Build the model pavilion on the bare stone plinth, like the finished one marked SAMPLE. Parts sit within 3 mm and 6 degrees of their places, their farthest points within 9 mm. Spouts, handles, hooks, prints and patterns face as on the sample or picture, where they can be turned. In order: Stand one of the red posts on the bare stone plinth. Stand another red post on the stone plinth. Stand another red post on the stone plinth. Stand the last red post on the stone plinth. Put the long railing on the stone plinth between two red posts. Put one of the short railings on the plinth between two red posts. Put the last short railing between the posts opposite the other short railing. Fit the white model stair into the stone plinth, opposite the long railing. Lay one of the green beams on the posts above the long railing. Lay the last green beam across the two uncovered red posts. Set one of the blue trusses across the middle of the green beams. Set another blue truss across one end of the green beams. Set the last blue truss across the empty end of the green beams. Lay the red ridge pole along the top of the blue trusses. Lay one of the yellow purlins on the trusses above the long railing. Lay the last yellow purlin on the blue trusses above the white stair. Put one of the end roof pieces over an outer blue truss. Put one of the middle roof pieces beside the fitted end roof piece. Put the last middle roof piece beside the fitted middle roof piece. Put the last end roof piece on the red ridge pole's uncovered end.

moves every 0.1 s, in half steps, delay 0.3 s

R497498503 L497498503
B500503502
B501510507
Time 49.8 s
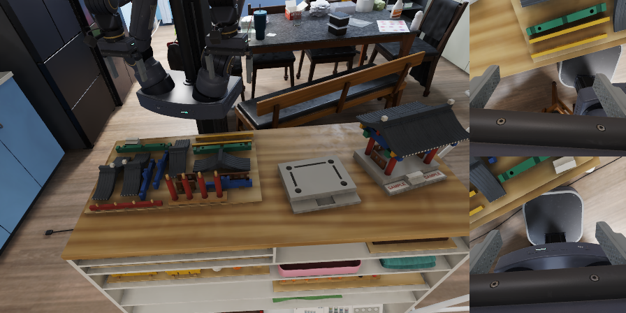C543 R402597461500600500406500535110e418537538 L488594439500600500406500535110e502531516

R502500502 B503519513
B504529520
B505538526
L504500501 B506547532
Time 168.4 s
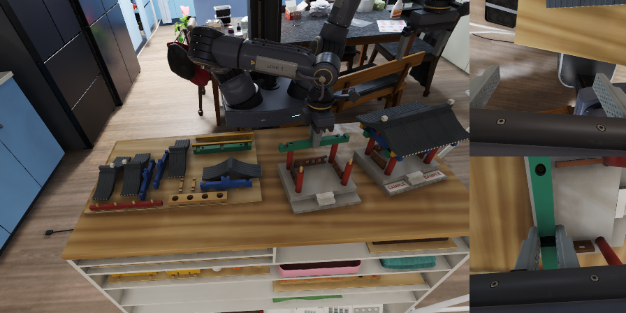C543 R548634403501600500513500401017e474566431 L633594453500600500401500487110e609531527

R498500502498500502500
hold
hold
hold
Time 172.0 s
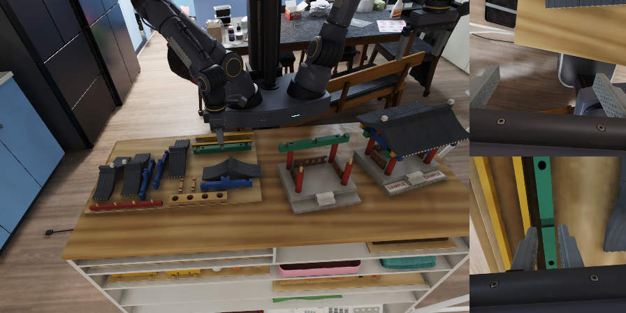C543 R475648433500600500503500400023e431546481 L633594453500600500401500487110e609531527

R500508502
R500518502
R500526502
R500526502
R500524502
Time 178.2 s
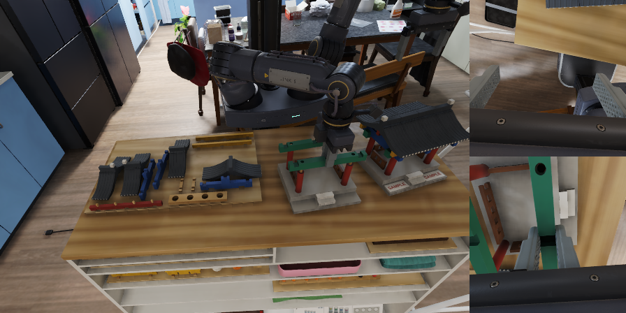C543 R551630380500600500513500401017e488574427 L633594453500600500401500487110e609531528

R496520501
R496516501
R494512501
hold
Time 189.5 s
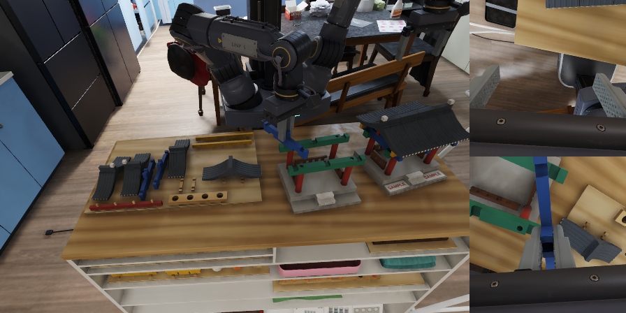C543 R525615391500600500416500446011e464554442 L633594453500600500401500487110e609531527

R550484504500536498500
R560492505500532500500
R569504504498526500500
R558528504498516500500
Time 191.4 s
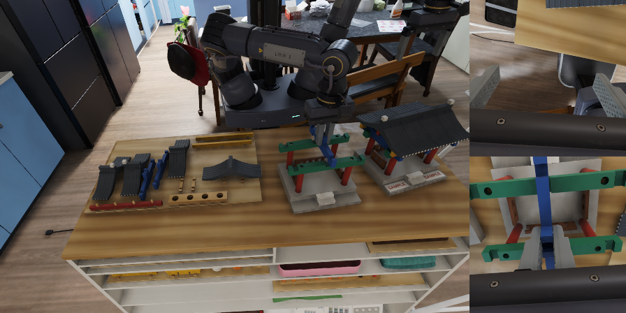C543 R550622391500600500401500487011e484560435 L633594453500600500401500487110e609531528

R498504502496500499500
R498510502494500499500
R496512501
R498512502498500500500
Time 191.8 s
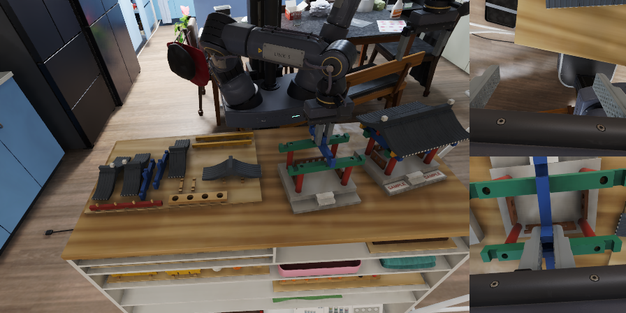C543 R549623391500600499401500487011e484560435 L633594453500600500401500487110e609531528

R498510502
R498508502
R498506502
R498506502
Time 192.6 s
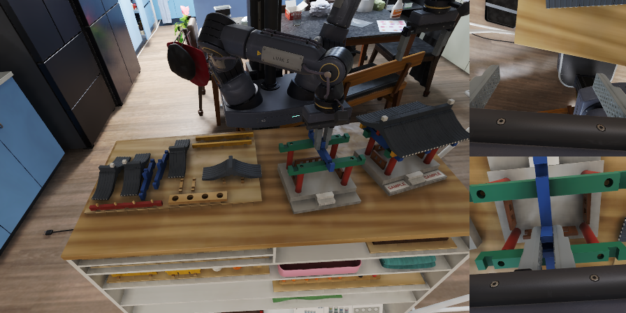C543 R549627392501600497401500487011e483560435 L633594453500600500401500487110e609531528

R498504502506500501500
R498504502506500501500
hold
hold
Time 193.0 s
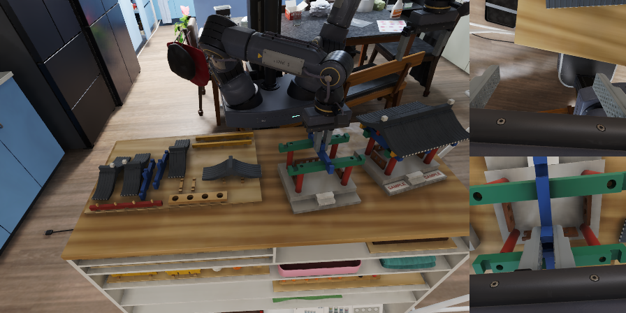C543 R549628391500600499401500487011e483561434 L633594453500600500401500487110e609531527

hold
R496502501500500500510
R496500501500500500508
hold
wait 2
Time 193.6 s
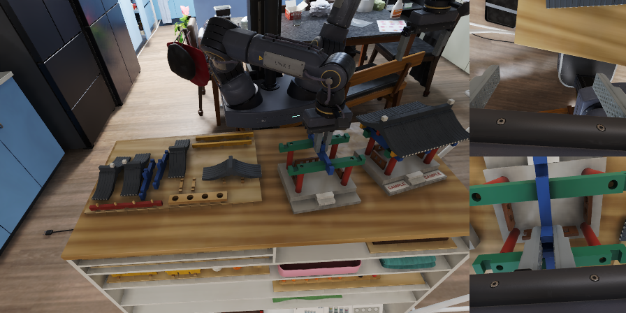C543 R549629391500600501401500487011e484562434 L633594453500600500401500487110e609531528

hold
hold
hold
hold
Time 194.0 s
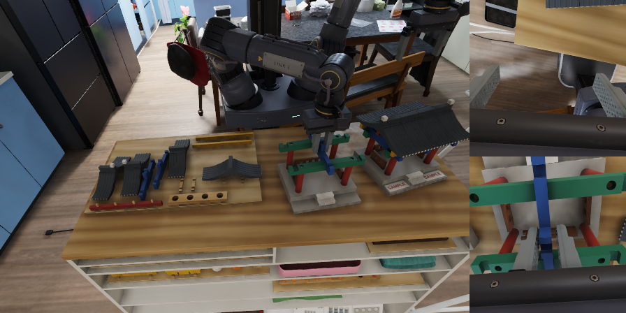C543 R549629391499600501401500487019e484562434 L633594453500600500401500487110e609531527

hold
R500486502
R500470502
R499454504
R495450503
R487458501
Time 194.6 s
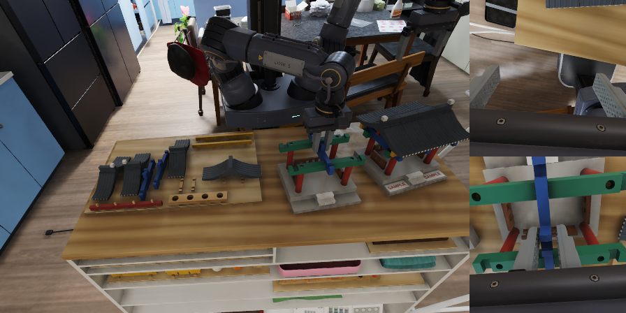C543 R549627391499600501401500487019e484562434 L633594453500600500401500487110e609531528

R471470502500500500497
R440488506
R410502508e425482517
R394512508500502500500e413482523
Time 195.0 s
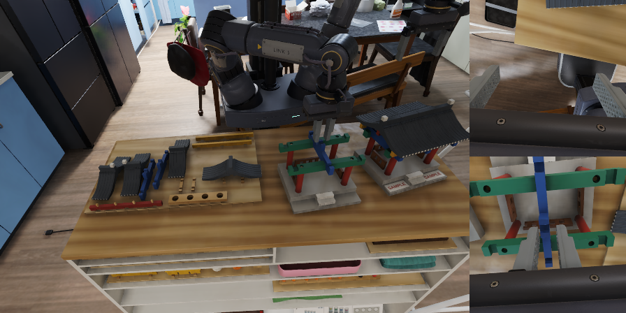C543 R548618391500600501401500487019e484559436 L633594453500600500401500487110e609531528

R390518509e416484529
R390522509500504500500
R392522510
R390522509500504500500
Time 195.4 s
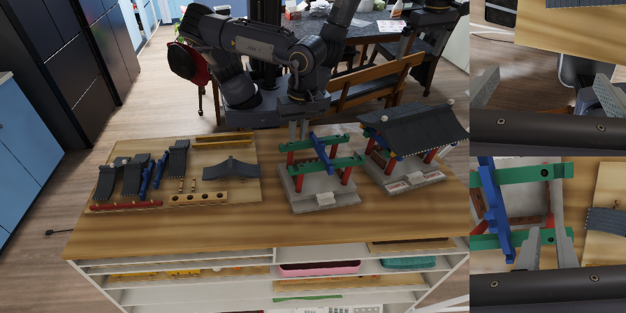C543 R529619393500600501401500487016e470555440 L633594453500600500401500487110e609531527

R390522509500504500500
R390522507500504500500e442492541
R392520508500504500500e449496540
R392520510e456494542
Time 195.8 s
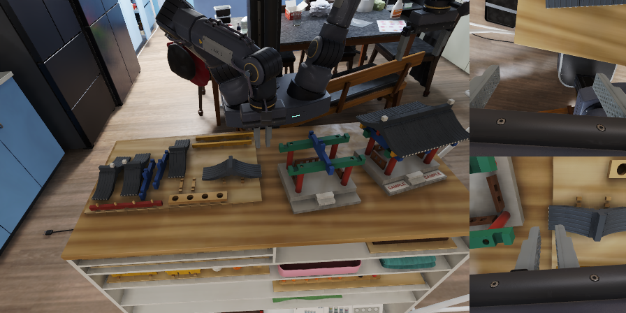C543 R506624394500600501400500490016e455551449 L633594453500600500401500487110e609531527

R390522509500504500500e461494541
R392520510e465496538
R390522509500504502500e468498534
R390522509500504502500
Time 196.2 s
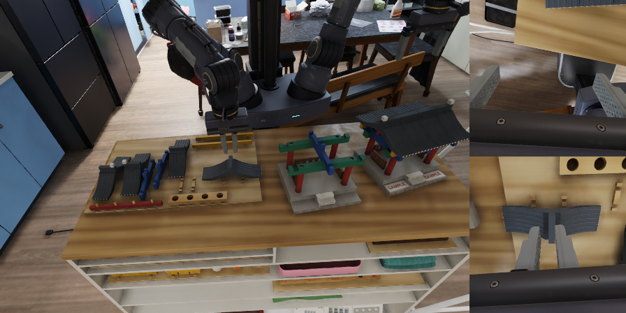C543 R483629396500600500400500492016e444549459 L633594453500600500401500487110e609531527

R392520508500504500500
R390522507500504500500
R392522510500504500500
R392520510500506502500
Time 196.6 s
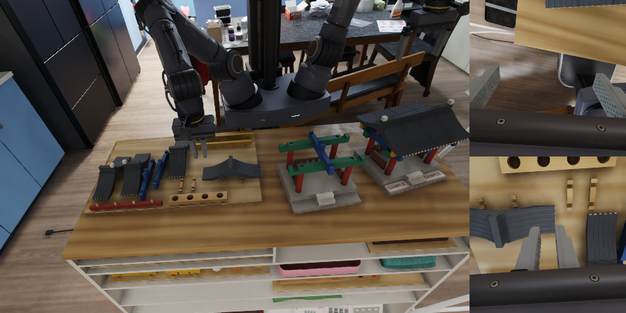C543 R459634398500600500400500495016e437548466 L633594453500600500401500487110e609531527

R392520508500506502500e470518514
R396520509e467524511
R402520510
R423514506
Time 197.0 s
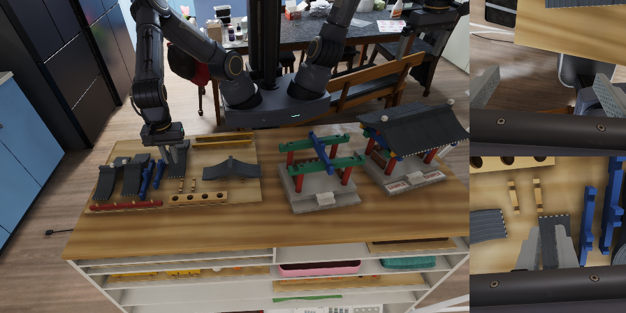C543 R436639399500600500400500499016e432550471 L633594453500600500401500487110e609531527

R444510504
R464506505
R481504504
R491500502
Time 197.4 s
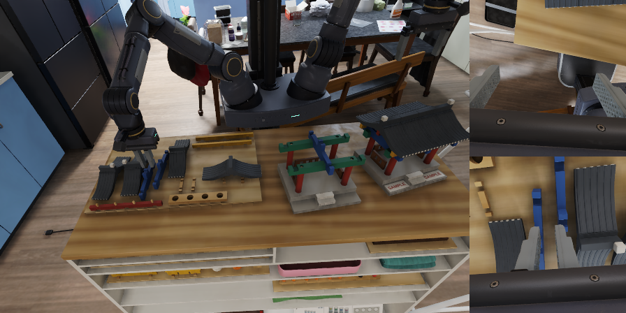C543 R417643400500600500400500500016e426554473 L632594453500600500401500487110e609531527

hold
hold
hold
hold
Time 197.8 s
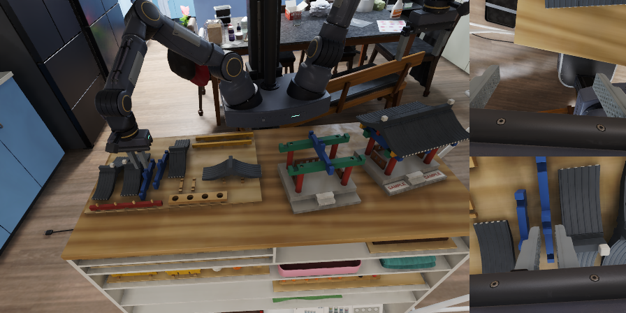C543 R413644401500600500400500500016e424556473 L632594453500600500401500487110e609531527

hold
R504498501
hold
R503498503
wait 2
R502508502
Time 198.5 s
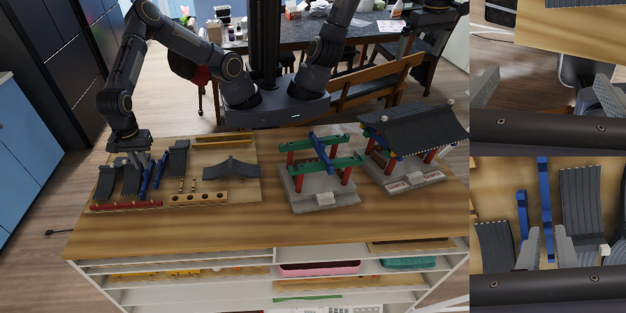C543 R413644401500600500400500500016e424556472 L632594453500600500401500487110e609531527

R500522502
R500538502
R500548502
R502546502
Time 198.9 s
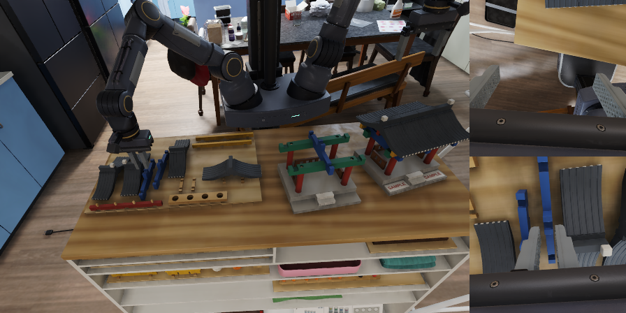C543 R414645401500600500400500500016e424556472 L633594453500600500401500487110e609531527

R502536502498500500500
R502524502
R500514502
hold
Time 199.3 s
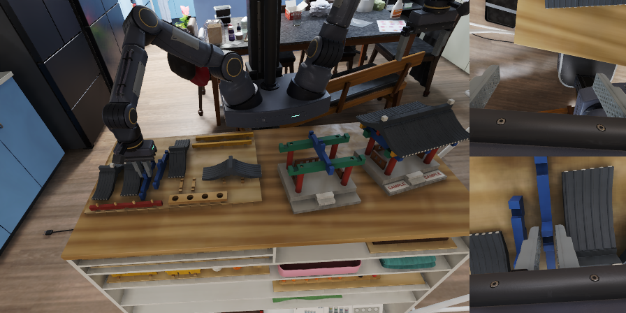C543 R414655401500600500400500500016e422560470 L632594453500600500401500487110e609531527

hold
R502498502500500500483
hold
R500498502
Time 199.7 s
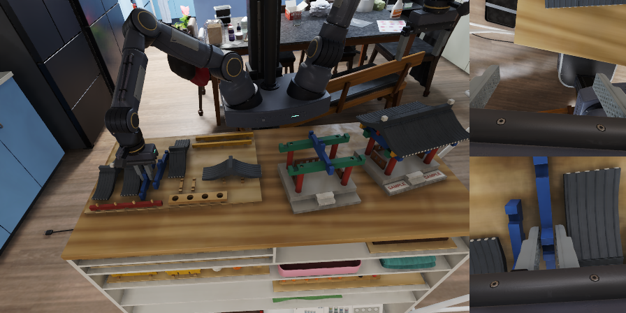C543 R413657401500600500400500500016e421561469 L632594453500600500401500487110e609531527

hold
hold
R502498502
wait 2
R502484502
R502466502
R508438500
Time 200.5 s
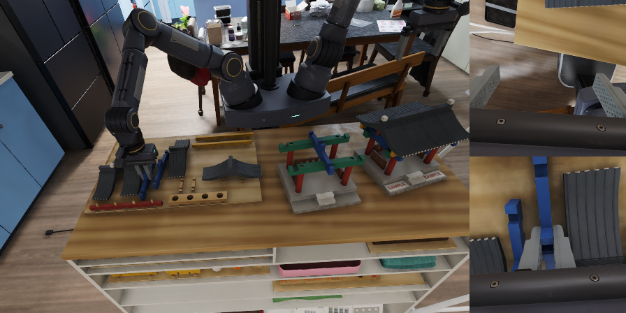C543 R413657401500600500400500500011e421561469 L632594453500600500401500487110e609531527

R521416498e519468518
R547416498e523466515
R572430497
R593450493500498500500
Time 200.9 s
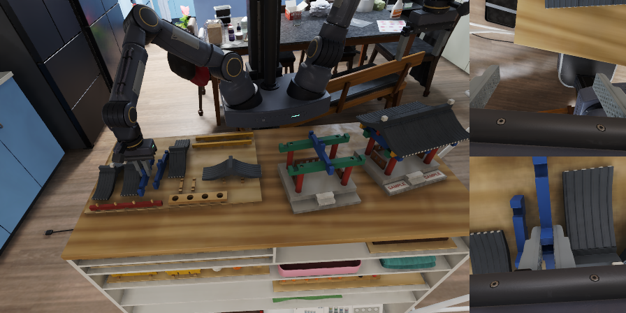C543 R414651401500600500400500500011e423558471 L632594453500600500401500487110e609531527

R606468490500496500500
R608478490500496500500
R608480490500496500500
R608480492500496498500e519498477
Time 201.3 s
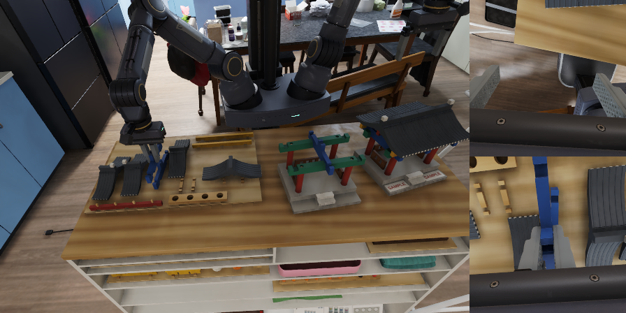C543 R428636399500600500400500499011e429550473 L632594453500600500401500487110e609531527

R610480491500494498500e518502473
R606482492e523502470
R608480490500496500500e528502465
R608480492500496500500e529504461
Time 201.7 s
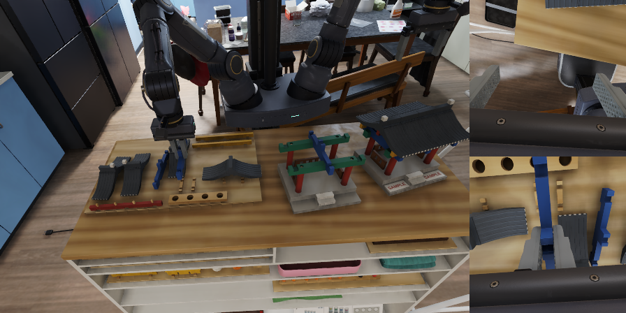C543 R451632397500600500400500496011e435548469 L633594453500600500401500487110e609531527

R606480490498496500500
R608480490498494500500
R606480492
R608480490500496498500
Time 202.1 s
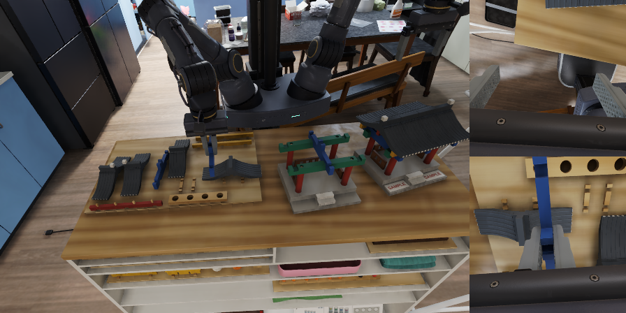C543 R474628394500600500400500493011e440549462 L633594453500600500401500487110e609531527

R608480490500496498500e552518450
R604482491500496500500e555520450
R604482491500496500500e561518456
R593486493e561516462
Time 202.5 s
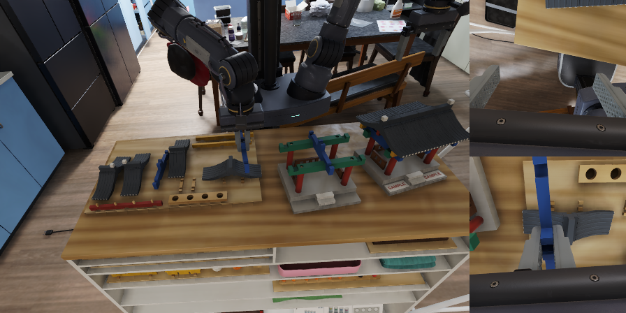C543 R498624392500600500401500490011e450550452 L633594453500600500401500487110e609531527

R577494494e553516470
R552504497
R529510498
R512512501
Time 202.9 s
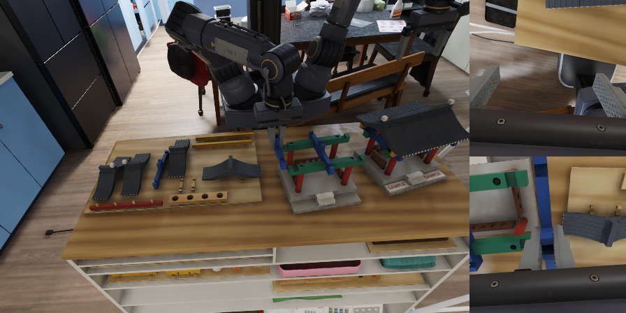C543 R520620389499600500401500487011e463554442 L633594453500600500401500487110e609531527

R502512500
R498506502
hold
hold
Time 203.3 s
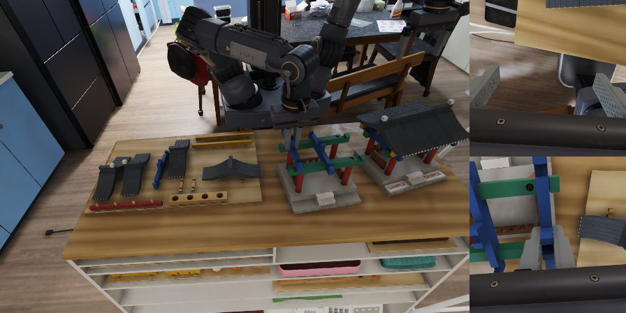C543 R528622388500600500401500487011e469556439 L633594453500600500401500487110e609531528

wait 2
R497498503
R495500503
hold
R498498502
hold
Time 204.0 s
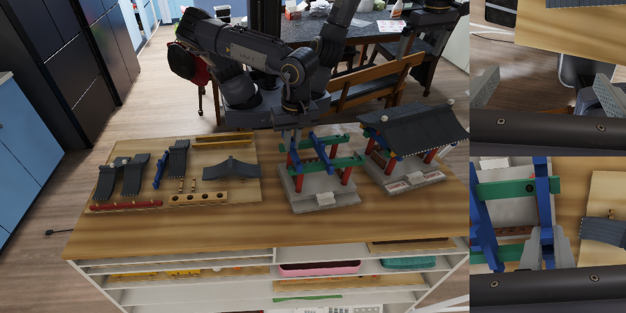C543 R528623389500600500401500487011e468556439 L633594453500600500401500487110e609531528

hold
R500504502494500499500
R499512504490500498500
R497514503492500498500
R498512502
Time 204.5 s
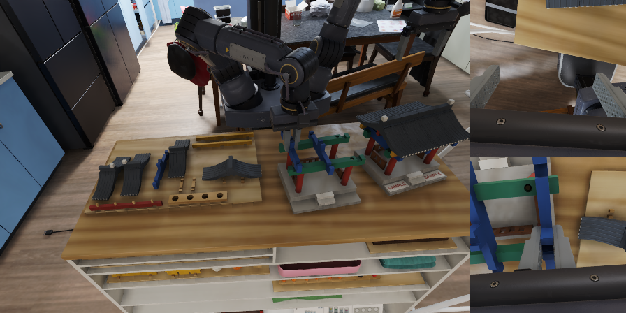C543 R527623388500600500401500487011e468556439 L633594453500600500401500487110e609531527

R498510500
R500508502
R500506502
R498504502
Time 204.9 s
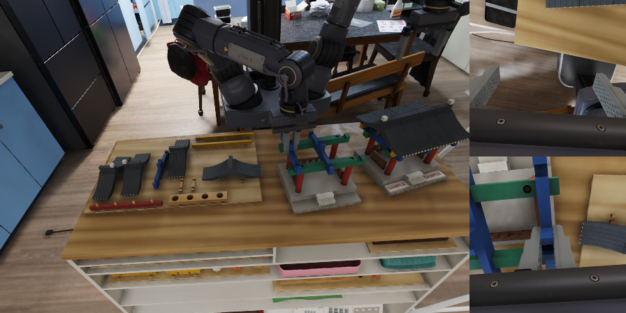C543 R527626389501600495401500487011e467555440 L633594453500600500401500487110e609531527

R498506502
R498508502
R498506502502500500500
R498504502504500501500
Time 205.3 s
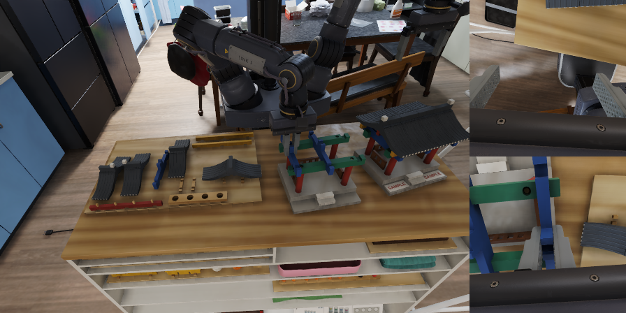C543 R527628389501600495401500487011e467556440 L633594453500600500401500487110e609531527

R498504502506500501500
R498504502506500501500
R498504502
hold
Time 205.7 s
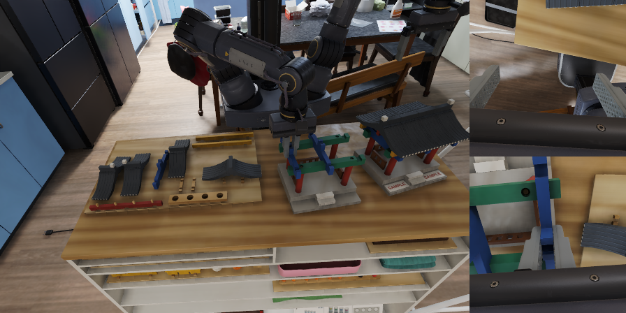C543 R527629389500600498401500487011e467557439 L633594453500600500401500487110e609531527

hold
R498500502500500500510
R498500502500500500508
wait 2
R500498502
